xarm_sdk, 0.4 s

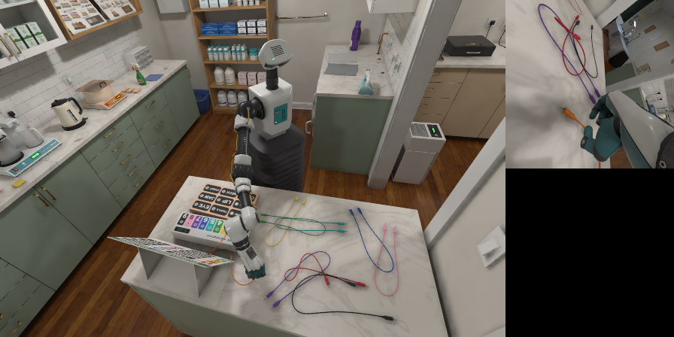R 633 -517 918, 12 -28 -95, 93 37 0, 5, tips 18 32 106, 18 62 107, 6 43 74, -10 40 66, -22 39 60. Base. Camera 1050 -645 1898, -67 30 -68, 48 87 -9
arm.set_servo_cartesian([633.1, -517.1, 918.3, 179.9, 17.8, 112.0])
arm.set_gripper_position(48)
arm.move_thumb(17.6, 32.4, 106.4)
arm.move_index(17.9, 62.1, 107.5)
arm.move_middle(6.5, 43.4, 73.8)
arm.move_ring(-9.7, 39.8, 65.7)
arm.move_little(-21.6, 38.7, 60.0)
base.move(0.0, 0.0, 0.0)

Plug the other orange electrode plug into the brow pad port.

arm.set_servo_cartesian([635.7, -503.2, 887.8, 179.8, 18.2, 113.9])
arm.set_gripper_position(52)
arm.move_thumb(17.5, 32.3, 106.4)
arm.move_index(17.8, 61.8, 107.4)
arm.move_middle(6.4, 43.5, 74.0)
arm.move_ring(-9.8, 40.0, 65.7)
arm.move_little(-21.5, 38.6, 60.0)
base.move(0.0, -0.1, 0.0)
